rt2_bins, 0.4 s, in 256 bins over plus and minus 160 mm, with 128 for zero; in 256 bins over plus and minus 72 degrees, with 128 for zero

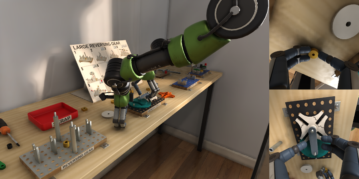R 423 1 847, 0 -1 -100, -100 1 0, 33, tips 0 -26 129, 12 24 130, -12 24 130. L 389 197 801, -1 0 -100, 49 -87 0, 17, tips 0 18 129, 12 -17 130, -12 -17 129. Base. Camera -19 660 1177, 57 -75 -35, -79 -61 2

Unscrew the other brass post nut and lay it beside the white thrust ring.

0 129 129 127 128 128 128 187 128 128 128 128 128 128 128 128 128 128 128 165 128 128 128 199 128 133 129 128 123 128 128 124 129 128 128 128
